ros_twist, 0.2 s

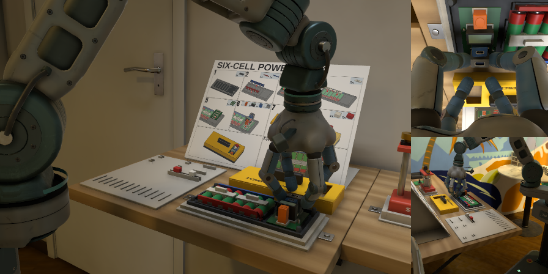R 378 -506 849, 17 -5 -99, 88 45 13, 37, tips 0 -29 157, 30 0 157, 0 27 156, -27 0 156. Base. Camera -248 -485 1095, 94 23 -24, 24 -97 2

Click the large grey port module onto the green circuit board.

twist: {linear: {x: 0.000, y: 0.000, z: 0.000}, angular: {x: 0.00, y: 0.00, z: 0.00}}
gripper: {position: 0.037}
thumb: {thumb_x: 0.000, thumb_y: 0.000, thumb_z: 0.000}
index: {index_x: 0.000, index_y: 0.000, index_z: 0.000}
middle: {middle_x: 0.000, middle_y: 0.000, middle_z: 0.000}
ring: {ring_x: 0.000, ring_y: 0.000, ring_z: 0.000}
cmd_vel: {linear: {x: 0.000, y: 0.000}, angular: {z: 0.00}}
